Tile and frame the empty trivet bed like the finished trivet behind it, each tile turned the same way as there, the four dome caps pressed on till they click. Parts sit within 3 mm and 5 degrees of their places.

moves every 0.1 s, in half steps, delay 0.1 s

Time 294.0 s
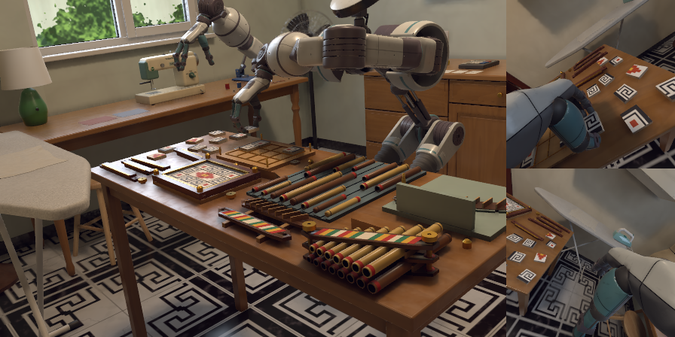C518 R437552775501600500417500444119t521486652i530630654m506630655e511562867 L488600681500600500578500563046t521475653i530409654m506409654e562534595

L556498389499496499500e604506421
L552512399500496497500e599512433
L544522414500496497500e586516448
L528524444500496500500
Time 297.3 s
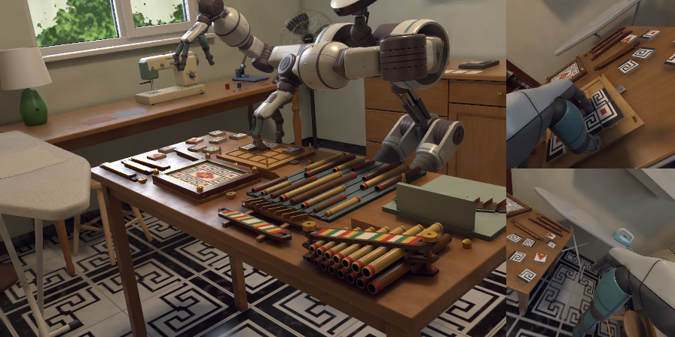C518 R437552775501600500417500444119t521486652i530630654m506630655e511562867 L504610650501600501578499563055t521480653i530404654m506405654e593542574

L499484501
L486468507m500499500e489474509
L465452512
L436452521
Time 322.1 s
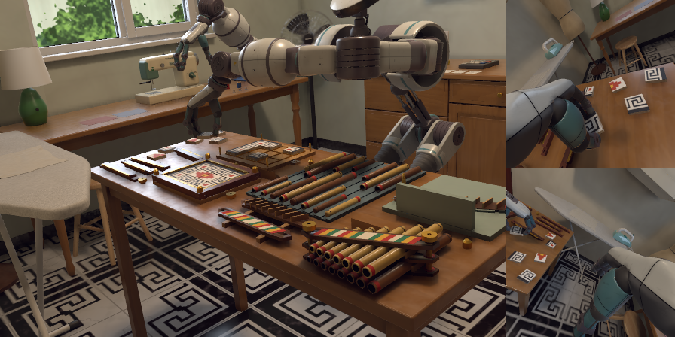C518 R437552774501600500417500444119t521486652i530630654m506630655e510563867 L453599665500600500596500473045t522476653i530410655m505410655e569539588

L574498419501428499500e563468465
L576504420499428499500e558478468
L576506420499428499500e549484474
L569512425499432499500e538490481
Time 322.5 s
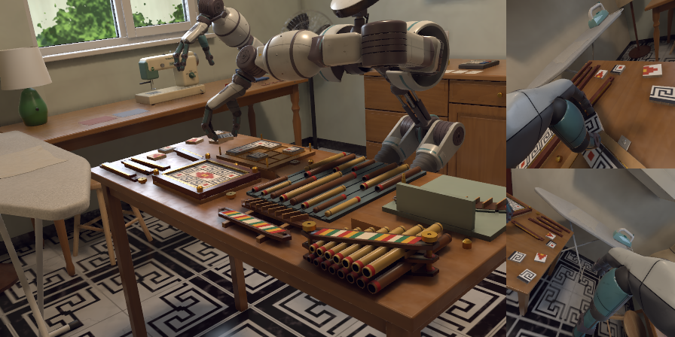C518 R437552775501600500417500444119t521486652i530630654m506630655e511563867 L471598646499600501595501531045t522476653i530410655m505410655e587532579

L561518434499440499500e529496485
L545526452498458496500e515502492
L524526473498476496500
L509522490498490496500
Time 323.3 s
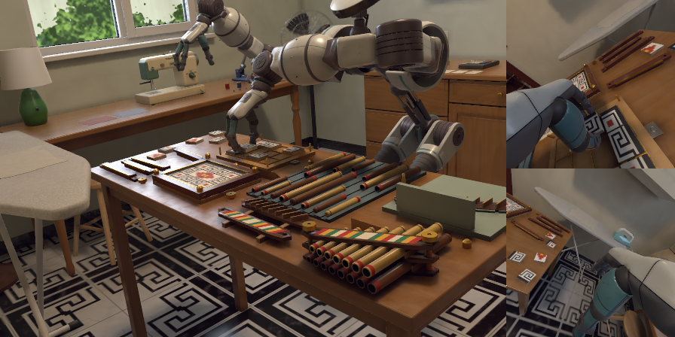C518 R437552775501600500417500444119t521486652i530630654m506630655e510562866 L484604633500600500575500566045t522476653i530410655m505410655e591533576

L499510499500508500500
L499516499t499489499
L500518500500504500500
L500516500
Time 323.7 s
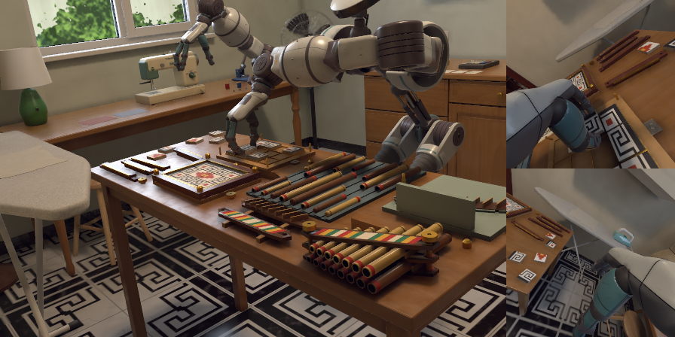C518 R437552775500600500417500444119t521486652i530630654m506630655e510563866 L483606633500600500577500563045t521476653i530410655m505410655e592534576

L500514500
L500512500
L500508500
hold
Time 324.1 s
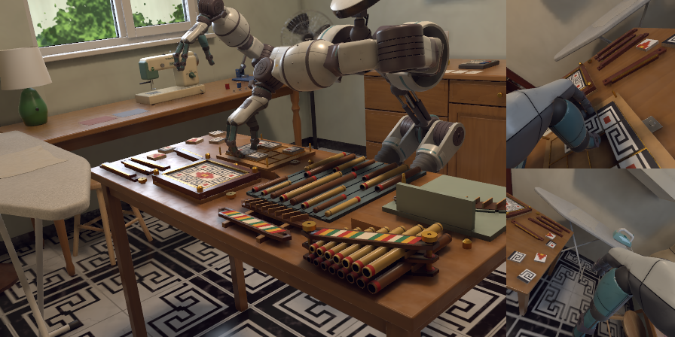C518 R437552775500600500417500444119t521486652i530630654m506630655e510563866 L483609633500600500578500563045t520476654i530410655m505410655e592536575

hold
L500504500500498500500
L499502499500496500500
L496502499
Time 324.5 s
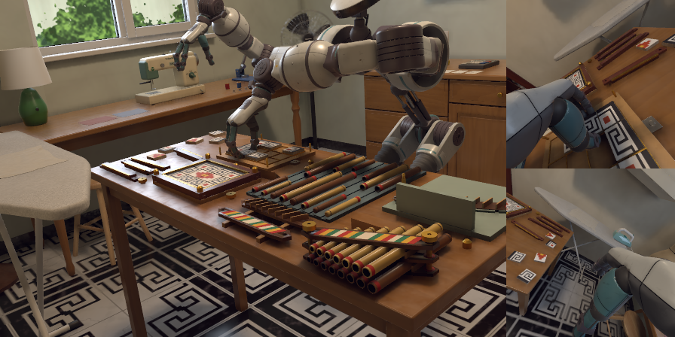C518 R437552775500600500417500444119t521486652i530630654m506630655e510563866 L483609633500600500578500563045t520476654i530410655m505410655e592536575

Lt501488498
L497502500
hold
L497504500
hold
L500506500
L503506500
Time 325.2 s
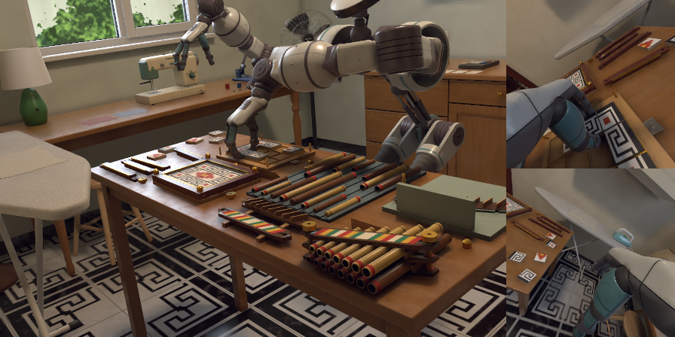C518 R437552775500600500417500444119t521486652i530630654m506630655e510563866 L483610633500600500577499564045t520477654i530411655m505410655e591537576

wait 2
Lt502491499i500505499m500503499
L500504500t500497500i500502500m500501500e497494503
Lt500501500i500499500m500499500
hold
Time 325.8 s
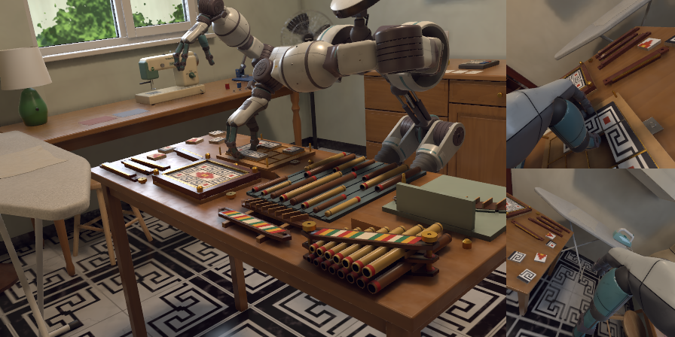C518 R437552775500600500417500444119t521486652i530630654m506630655e510562867 L483610633500600500577499564046t521476654i530410655m505410655e591536576

Lt500501500i500499500m500499500
Lt500501500i500499500m500499500
Lt500503500i500496500m500497500
Lt500506500i500492500m500493500
Lt501506500m500493500
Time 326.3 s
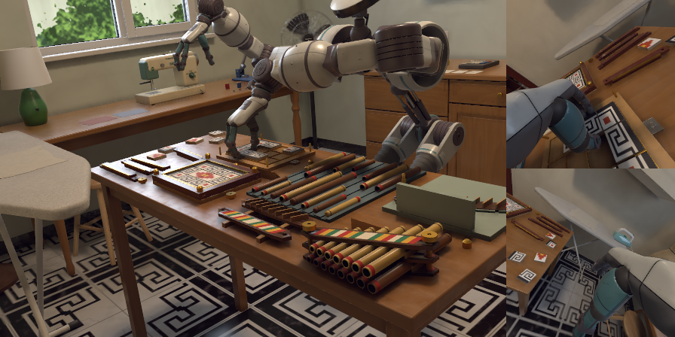C518 R437552775500600500417500444119t521486652i530630654m506630655e510562867 L483610633500600500577500564051t520478653i530407655m505407655e591536576

Li500494500m501494500
L500498500t501504500
L500486500t501502500
L501466499t500499500i500501500m500501500
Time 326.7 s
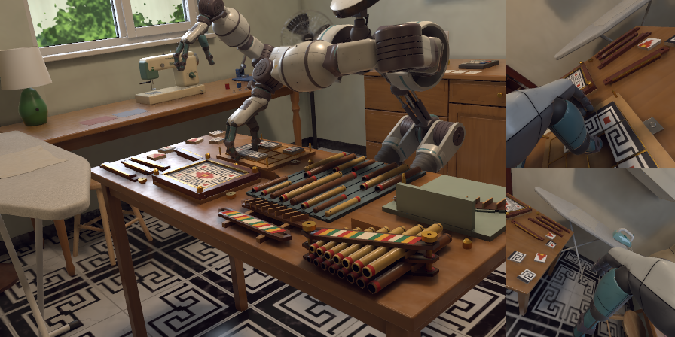C518 R437552775501600500417500444119t521486652i530630654m506630655e510562867 L483609633500600500577500564063t521484653i530400655m506400655e591536576

L503436497t500497500i500503500m500502500e511468499
L505410491m500503500e519452503
L510390480e533444499
L518388465e546452493
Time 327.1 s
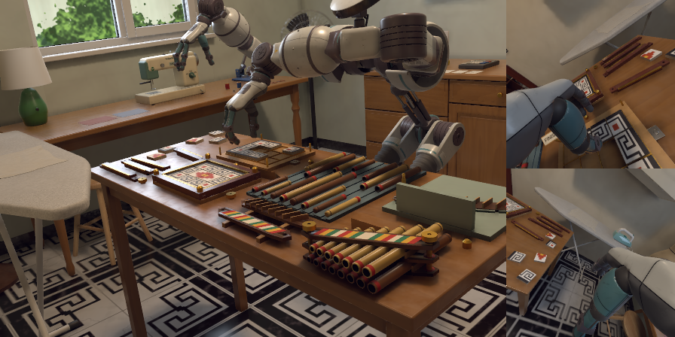C518 R437552775501600500417500444119t521486652i530630654m506630655e510563866 L484592631500600500577500564058t522482653i530403655m506403655e596527576

L526396443e563466483
L538424418501502499500e577484477
L543454400e593498470
L550480389500504500500e596516470
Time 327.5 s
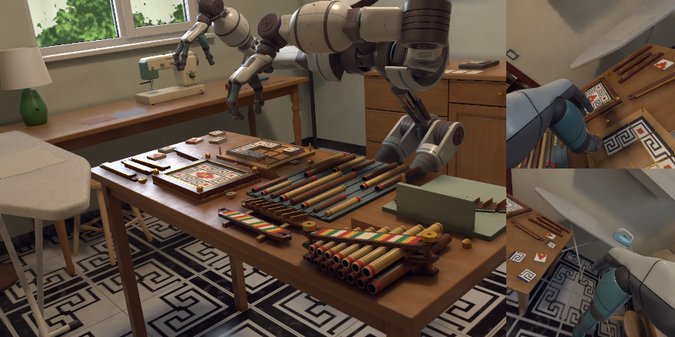C518 R437552775501600500417500444119t521486652i530630654m506630655e511563867 L492574615500600501577499563058t522481653i530403655m506403655e612522571

L551494385e599528470
L551498385500502500500e593530476
L551502388500502500500e591526482
L551502388500504500500
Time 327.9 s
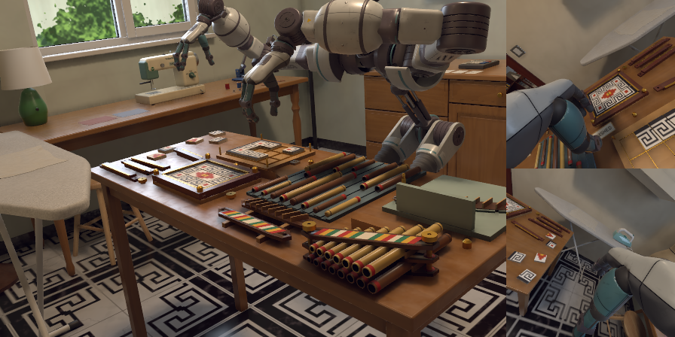C518 R437552775500600500417500444119t521486652i530630654m506630655e510563867 L502574594500600501579499562058t522481653i530403655m506403655e628527567

L551498385
L551500385499502499500e578524494
L551502385e572522497
L550500386500502500500e565524499
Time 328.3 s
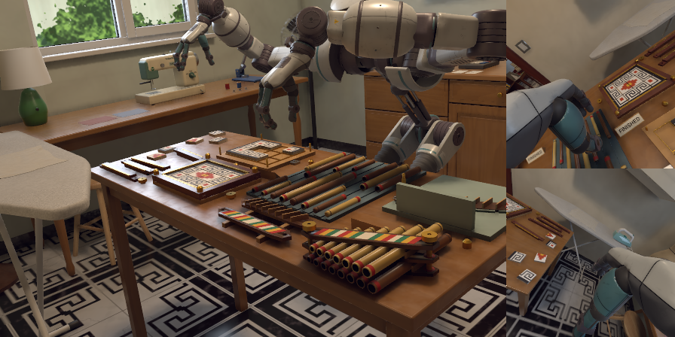C518 R437552774500600500417500444119t521486652i530630654m506630655e510563867 L513574570501600500580499560058t522481653i530403655m506403655e646533565

L550498386499504501500e561524501
L553500386e554520502
L551500385500502500500e550516504
L550502389500502500500e537514503
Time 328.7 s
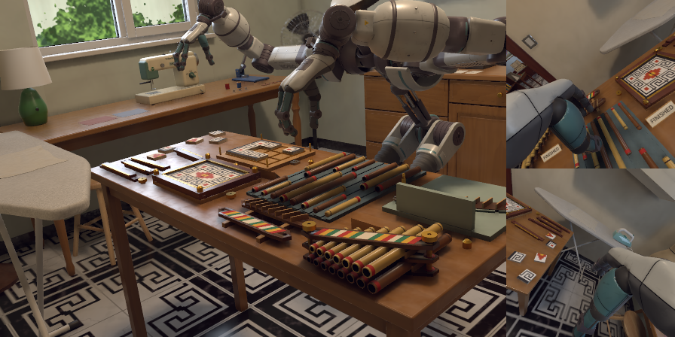C518 R437552775500600500417500444119t521486652i530630654m506630655e511562867 L525573546500600500582500558058t522481653i530403655m506403655e659538566

L545500398
L537498416499502501500
L525500442
L515500465
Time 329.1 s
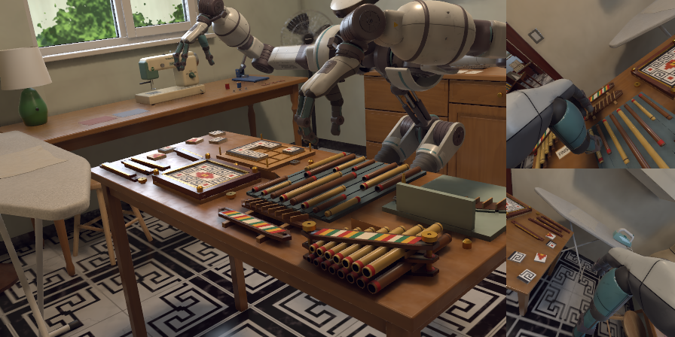C518 R437552774500600500417500444119t521486652i530630654m506630655e510562867 L534574526500600501583500556058t522481653i530403655m506403655e665541566

L506500487499500499500
L503500497
hold
hold
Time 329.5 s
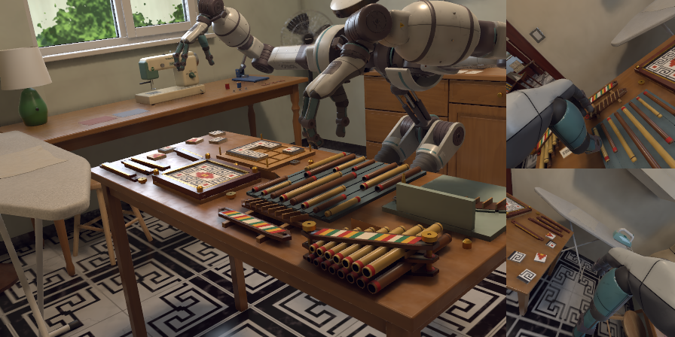C518 R437552775501600500417500444119t521486652i530630654m506630655e510562867 L536574523500600500583500556058t522481653i530403655m506403655e666542566

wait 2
R499502499
hold
R498504496
R498506496499498499500
R497508495
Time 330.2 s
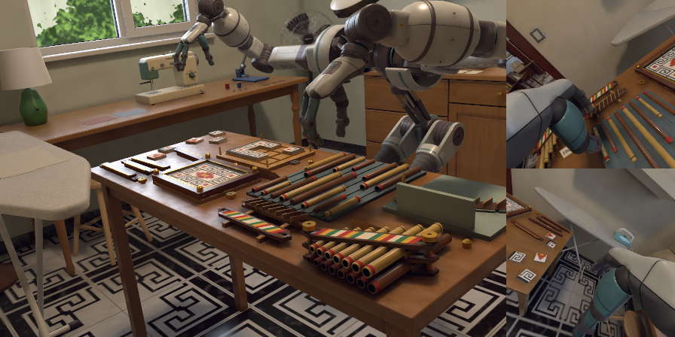C518 R436552774500600500417500444119t521486652i530630654m506630655e510562867 L536574523500600500583500556058t522481653i530403655m506403655e666542566

R495510493e494510495
R497510492499498499500
R496510489
R495514488497498500500
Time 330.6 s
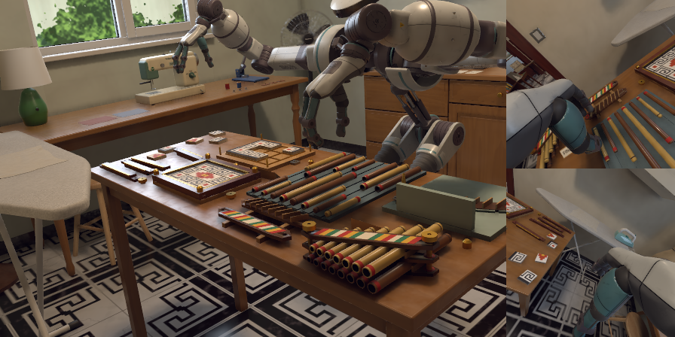C518 R436554773501600499418500443119t521486652i530630654m506630655e510564866 L536574523500600500583500556058t522481653i530403655m506403655e666541566

R495514488497498500500e496514496
R493516486497498497500e491514492
R493514483497498497500e491508492
R495516482496496499500e496510496
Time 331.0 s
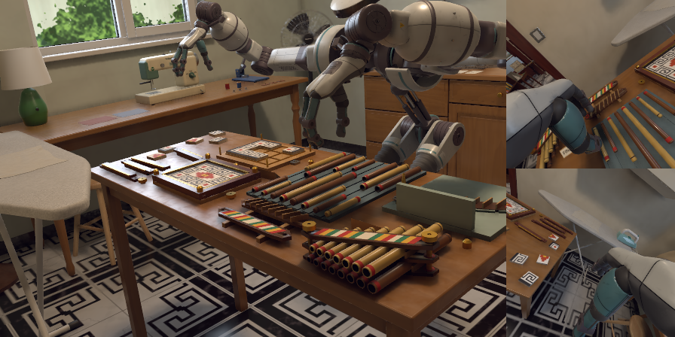C518 R435557770502600497419500442119t521486652i530630654m506630655e509565865 L536574523500600500583500556058t522481653i530403655m506403655e666542566

R495518482e494514495
R493520478496496499500e491514492
R493516475496496499500e491510492
R494520473497496497500e490512491
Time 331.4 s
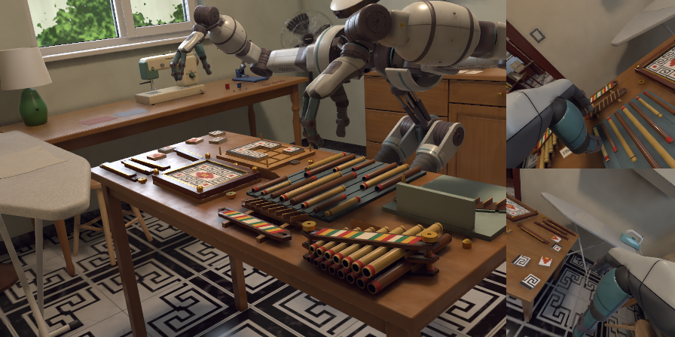C518 R434561765503600495420500439119t521486652i530630654m506630655e507567864 L536573523500600500583500556058t522481653i530403655m506403655e666542566

R494520473497494497500e488512489
R494520471496494499500e488512489
R494520468497496500500e487512488 Le501494499
R494520465497494500500e483512483
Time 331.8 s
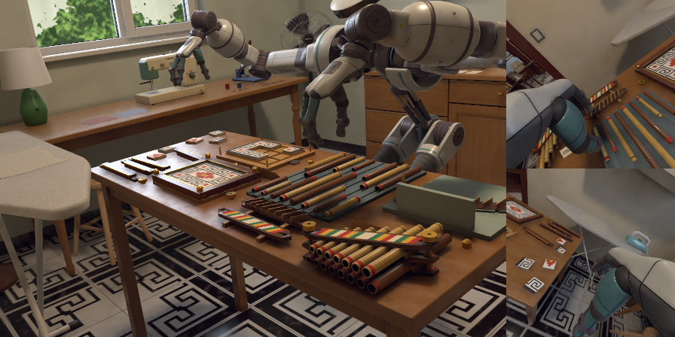C518 R433565759505600493423500436119t521486652i530630654m506630655e505568862 L536574523500600500583500556058t522481653i530403655m506403655e666542566

R495518463496494499500
R495522463496494499500
R496520462496494499500e485506487
R496520459497494500500e485500487
